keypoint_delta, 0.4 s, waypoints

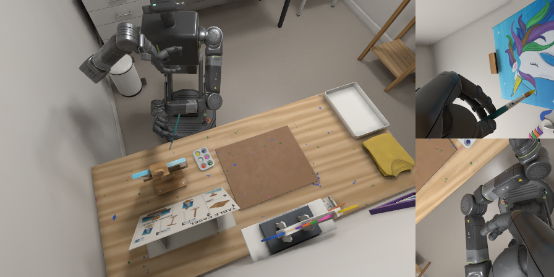R -127 701 694, 84 29 47, -19 95 -25, 72, tips 15 3 124, 24 90 126, 6 90 125, -10 41 66, -21 40 59. L -159 883 437, 80 -10 -59, 51 63 58, 4, tips 15 -37 125, 24 -56 126, 6 -57 125, -10 -43 56, -22 -42 51. Base. Camera 1145, -1 90 43, 100 1 0

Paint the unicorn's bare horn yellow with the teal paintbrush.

R498503503502494499502503495t500499500i500500500m500500500l500500500 L501488469490437507492440520t501490497i499504499m500503499r500501500l500500500 B500500500
